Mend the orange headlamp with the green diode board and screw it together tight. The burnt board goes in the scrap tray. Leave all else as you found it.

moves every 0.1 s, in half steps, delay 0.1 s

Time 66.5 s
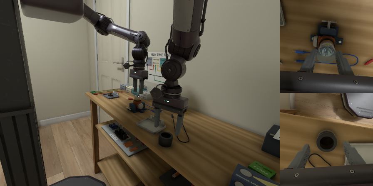C516 R528568364499600500421499562072e516444313 L500556444500600500437500578042e442462483

L497500500
R497498503
R495498504
hold
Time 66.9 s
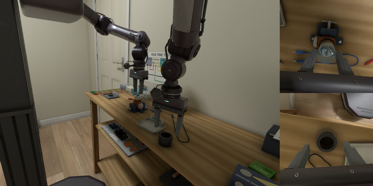C516 R528568364499600500421499562072e516444313 L500556443500600500437500578042e442462483

hold
hold
R498508501 L496504501
R498520501 L496510501
R498536501 L496516501
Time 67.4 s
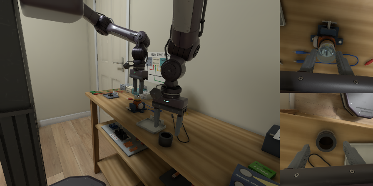C516 R528569364499600500421499562072e516444314 L500556443500600500437500578042e442463483

R498546501 L496520501
R497542500 L497518500
R497530500502500499466 L497512500500500500510
R497514500 L497506500
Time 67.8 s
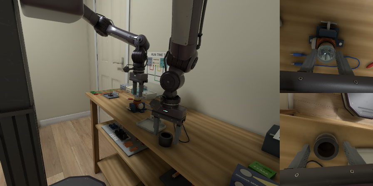C516 R528578364499600500421499562072e517450318 L500561444500600500437500578042e442464482

R497504500
hold
hold
R497496500
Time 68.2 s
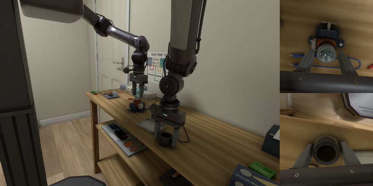C516 R528580364499600501421499562053e517451319 L500562443500600500437500578052e442465481

R497492500500498500500 L497494503
R498478501499484498500 L496486501
R497462503499468498500 L496478501
R492444515500462500500 L495468504
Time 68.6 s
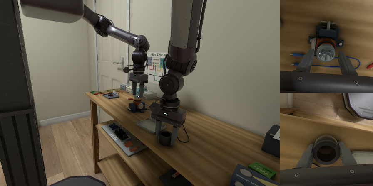C516 R528578364500600500418500557051e517450318 L500560444500600500437500578052e442464482

R485434534500462500500 L489460509e502480517
R478438559500464500500 L480460523
R471446579500464500500e523496536 L469466538
R467456587500462500500 L463474551500500500500
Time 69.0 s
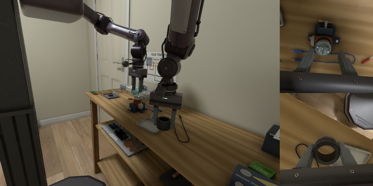C516 R525565372500600501405500532051e518445317 L498553446500600500437500578052e440461487

R467464590500462500500 L458480555
R465470591498462501500 L456486557
R464472593500462500500 L455490555
R464476593500462500500 L455492555
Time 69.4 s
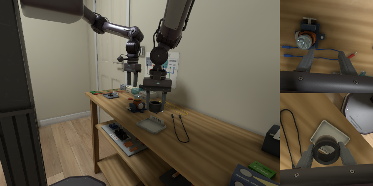C516 R518557392499600500400499503051e524447329 L489548458500600500437500578052e431459498

R465480594500464500500e518510593 L455494555e455484537
R465482594500464500500e513506600 L455496558
R464484595502462499500 L455496558
R464486595502462499500 L456498557
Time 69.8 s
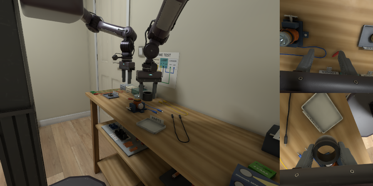C516 R510552415499600500405499470051e528450354 L479547472500600500438500578052e417455509

R465490594500464500500 L455498555
R467494590500464500500 L457498554
R468498581502462499500 L460498551
R476506561502462499500 L467498542
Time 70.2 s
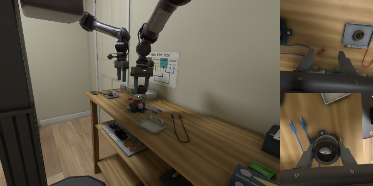C516 R503551434499600500415499447051e525451370 L471547483500600500437500578052e407453513

R485510537500460500500e485494550 L474496531
R493506517501444502500e494484532 L482496519
R498500501503426500500 L491496511
R502498496503412500500
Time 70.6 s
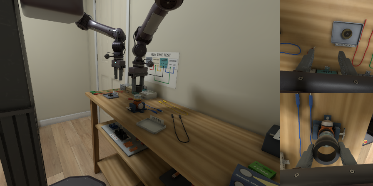C516 R500552444500600500439499421051e522450382 L465546491500600500437500578052e400451515

R499498496500404500500
R497498497500400500500
R499498498502400499500e498470523 L499500498
R500498497502400499500
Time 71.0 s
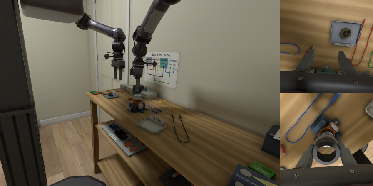C516 R500552444500600500506500400051e523445384 L464546492500600500437500578052e399451515

R500498497500400500500
R500500497501400502500e494470524
R497500497501402502500
R499498496500412500500e496486511
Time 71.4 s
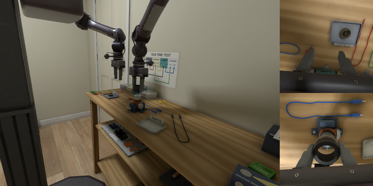C516 R500553444500600500574500433051e522438389 L464546492500600500437500578052e399451515

R500498497500426500500
R500506497500446500500e497512503
R500512497502466499500e499522496
R499510496503484500500e500518494
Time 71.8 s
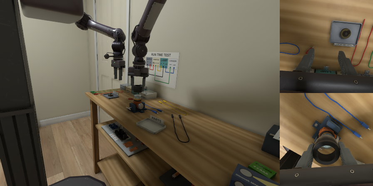C516 R500553444500600500599500483051e522436391 L464546492500600500437500578052e399451515

hold
R500498497500500500500
hold
R499500498
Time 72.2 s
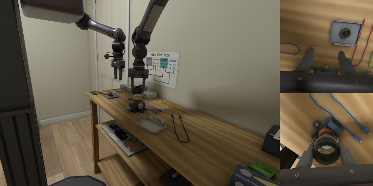C516 R500554444500600500600500490051e522438390 L464546492500600500437500578052e399451515

R500508497
R500520494
R500534494
R500542497e488538505
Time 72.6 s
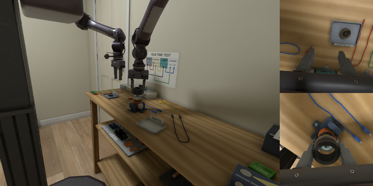C516 R500557444500600500600500490051e521439390 L464546492500600500437500578052e399451515

R499536498e490538501
R497524497e493530498
R500510497500510500500e496520495
R499502496500526500500
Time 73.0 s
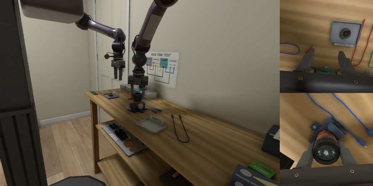C516 R500565444500600500600500490051e520447390 L464547492500600500437500578052e399451515

R497502497500552500500
R497502497500574500500
R497502497500590500500
R497502497500600500500
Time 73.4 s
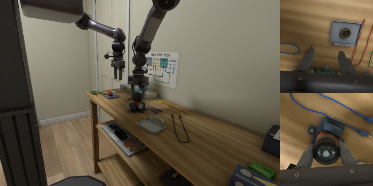C516 R500565444500600500585500448051e520452386 L464546492500600500437500578052e399451515

R497502497500604500500
R497502497498606501500
R497502497498606501500e491528487
R497502497500606500500
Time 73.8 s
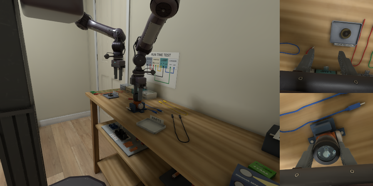C516 R500565444500600500532500405051e519458382 L464546492500600500437500578052e399451515

R499502498498606501500
R499502498498606501500e489526491
R499502498498606501500
R499502498498606501500e489522491
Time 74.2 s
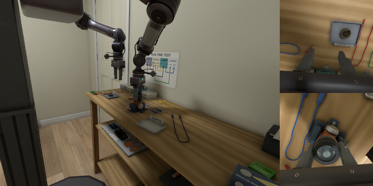C516 R500565444500600500454500411051e517464378 L464546492500600500437500578052e399451515

R499502498500606503500
R499502498500606503500
R499502498498606501500
R499502498500606503500
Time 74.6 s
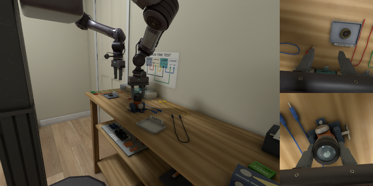C516 R500565443500600500404500471051e515469375 L464546492500600500437500578052e399451515

R499502498501606502500
R499502498500606503500e485520495
R499502498500606503500
R499502498501606502500
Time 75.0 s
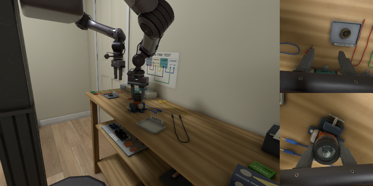C516 R500565443500600500413500549051e511475373 L464546492500600500437500578052e399451515

R499502498501606502500
R499502498501602502500
R499502498501582502500
R499502498501562502500
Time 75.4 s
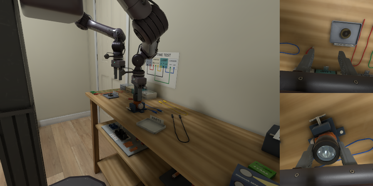C516 R500565443500600500473500596051e506480371 L464546492500600500437500578052e399451515

R500502497501554502500
R500500500501552502500e462532496
R498500501501554502500e422558493
R498500501503556500500
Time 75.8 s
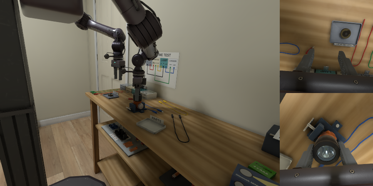C516 R500565444500600500516500599051e501485369 L464547492500600500437500578052e399451515

R500500500501556502500
R500502500501560502500 L499498498
R500502500502578499500
R502502499500598500500
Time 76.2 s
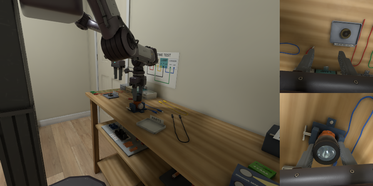C516 R500565444500600500556500583051e481497368 L464546492500600500437500578052e399451515

R500502497501606502500
R500502497500602500500
R500502497500586500500
R500502497500566500512
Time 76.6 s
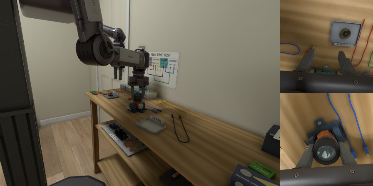C516 R500565444500600500598500521051e464501364 L464546492500600500437500578052e399451515

R500502497500536500500
hold
hold
hold
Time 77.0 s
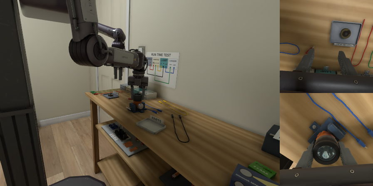C516 R500566443500600500600500491060e461501363 L464546492500600500437500578052e399451515

hold
hold
hold
hold
hold
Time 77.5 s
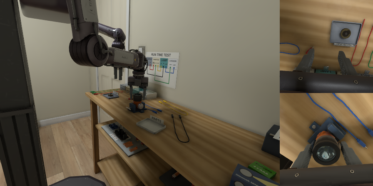C516 R500566444500600500600500491063e461501362 L464546492500600500437500578052e399451515

R500498497
R502498496
hold
R500500494
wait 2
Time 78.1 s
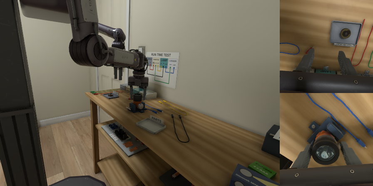C516 R500566443500600500600500491063e461501362 L464546492500600500437500578052e399451515

hold
R499498498500464500500
R499498498501426502500e500498506
R500498497501406502500
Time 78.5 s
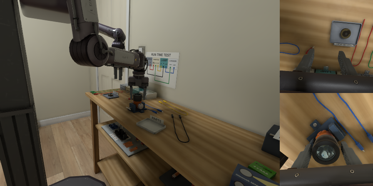C516 R500566443500600500599500510063e461501362 L464546492500600500437500578052e399451515

R500498497502396499500
R503500497502392499500
R500500497500392500500
R499498498500392500500
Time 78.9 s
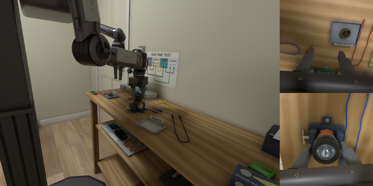C516 R500566443500600500562500578063e463501363 L464546492500600500437500578052e399451515

R499498498500392500500
R499500496500392500500
R500498497501392502500
R499498498500392503500
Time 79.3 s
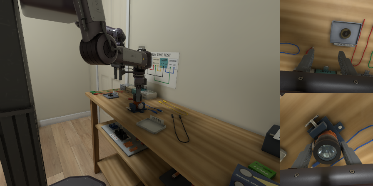C516 R500566443500600500472500596063e469500365 L464546492500600500437500578052e399451515

R499498498500392500500
R500500497500394500500
R500500494500394500500e529492509
R499498496500392500500e508498506
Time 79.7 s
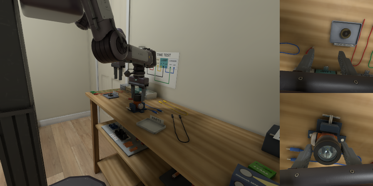C516 R501566443500600500415500553063e476498367 L464546492500600500437500578052e399451515

R497498497500392500500e500500506
R499498498500392500500e500498506
R499498498501392502500e501498504
R499498498501392502500e503498503
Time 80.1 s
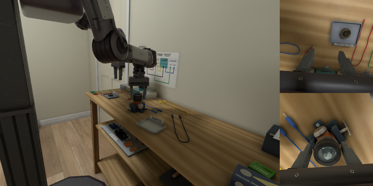C516 R500565443500600500404500473063e476498367 L464546492500600500437500578052e399451515

R499498498502390499500e508496503
R500498497502390499500e510498502
R500498497500392500500e505498503
R500498497500392500500e503498503
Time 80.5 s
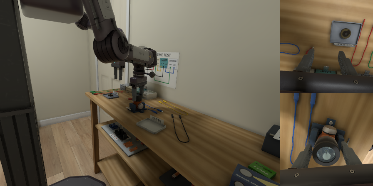C516 R500566443500600500465499406063e477498368 L464546492500600500437500578052e399451515

R499498498502390499500e501500502
R499498498503390500500e501500502
R500498497501392502500e503498503
R499500496500392500500e503498503
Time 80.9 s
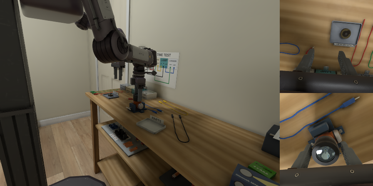C516 R500565443499600500537500407063e477498367 L464546492500600500437500578052e399451515

R499500498502392499500e501500502
R499498498502390499500e505498503
R499498496500392500500e510496505
R500498497500400500500e512494505
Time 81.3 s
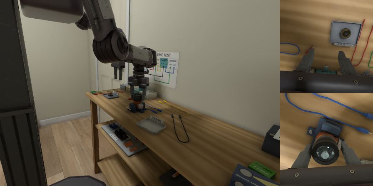C516 R500565443500600500594500465063e477498367 L464546492500600500437500578052e399451515

R500498497501416502500
R500498497501450502500
R500498497500484500500
hold
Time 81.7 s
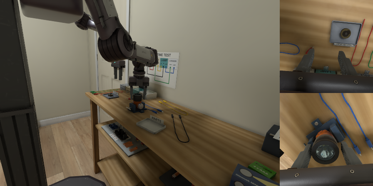C516 R501565443499600500599501515063e481497368 L464546492500600500437500578052e399451515

R497498497500502500475
hold
hold
hold
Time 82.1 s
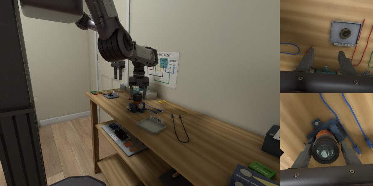C516 R500565443500600500599500515063e481496368 L464546492500600500437500578052e399451515

hold
hold
R503500497500502500500
R503500497500518500500
R503500497500542500500e479508500
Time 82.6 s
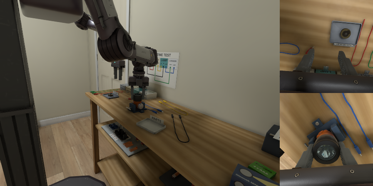C516 R500565443499600500599501514051e480497368 L464546492500600500437500578052e399451515

R502500499500572500500
R502500499500596500500
R503500497500604500500
R503500497499606498500
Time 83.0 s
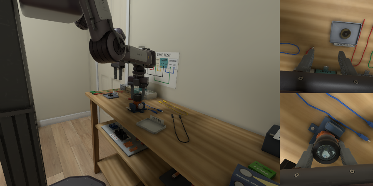C516 R500565443499600500594501465051e473499367 L464546492500600500437500578052e399451515

R503500497499606498500
R503500497500606500500
R505500496498606501500
R505500496498606501500
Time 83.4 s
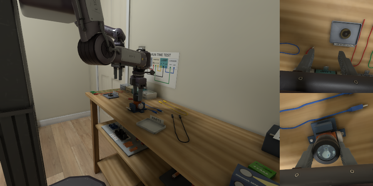C516 R500565444500600501529501404051e465501364 L464546492500600500437500578052e399451515

R505500496497606500500
R505500496497606500500
R505500496498604501500
R503500495498604501500
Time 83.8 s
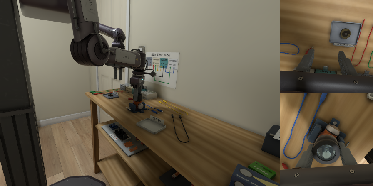C516 R500565444500600501459501409051e462501363 L464546492500600500437500578052e400451515

R503500495498606501500
R503500495498606501500
R502500493498606501500
R502500493498606501500
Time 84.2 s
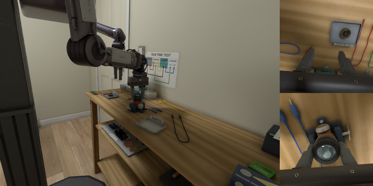C516 R500566444500600501406501466051e460501362 L464546492500600500437500578052e400451515

R502500493500604503500
R500500494500606503500
R500500494500606503500
R499500493500604503500e494496529
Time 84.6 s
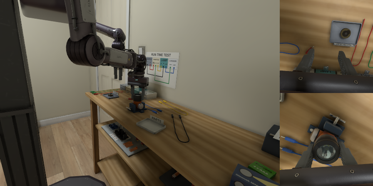C516 R500566444501600500411500546051e459501364 L464546492500600500437500578052e399451515

R498500494500604503500
R499500496500606503500
R499500496501606502500
R499500496501604502500e494496524
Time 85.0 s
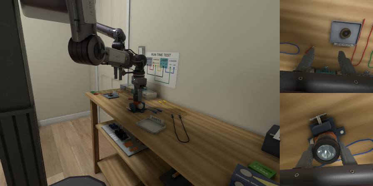C516 R500566444500600500482500598051e457500370 L464546492500600500437500578052e399451515

R497500497501604502500e496498514
R497500497500604500500e499498508
R497500497500604500500e500498506
R499500498500604500500e500498503
